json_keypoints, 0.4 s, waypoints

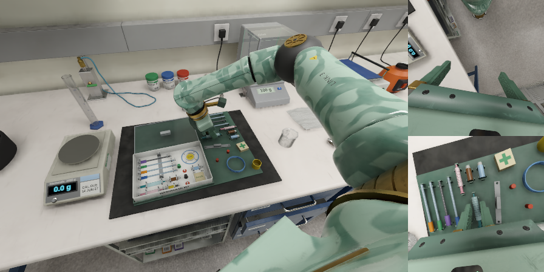R 514 -318 35, -12 -41 -91, -95 30 -1, 20. L 342 382 237, 0 -1 -100, -57 82 0, 110. Base. Camera 149 -43 508, 57 -37 -73, -54 -84 0
{"right": {"points": [529.1, -269.3, 144.0, 533.2, -324.0, 35.6, 495.5, -312.2, 35.3]}, "left": {"points": [341.9, 382.5, 357.3, 304.5, 435.2, 237.1, 378.8, 328.6, 237.5]}, "base": [0.0, 0.0, 0.000]}

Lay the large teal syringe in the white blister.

{"right": {"points": [529.3, -269.9, 143.7, 528.1, -322.6, 35.0, 500.9, -314.1, 34.9]}, "left": {"points": [341.5, 382.5, 357.7, 304.1, 435.2, 237.4, 378.4, 328.6, 237.9]}, "base": [0.1, -0.1, 0.001]}
